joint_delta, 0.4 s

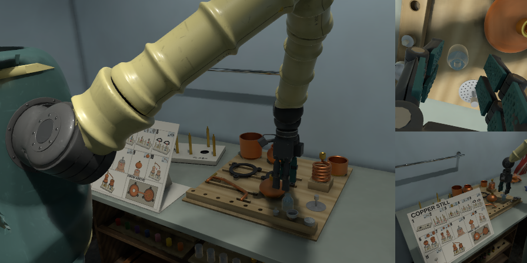R joints 139 39 8 113 -59 -40 -62, 652 -396 867, -1 1 -100, 100 7 -1, 52. Torso joints 619. Camera -267 -781 1397, 74 58 -34, 60 -80 -6

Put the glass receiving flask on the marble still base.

R500503492498496502498500
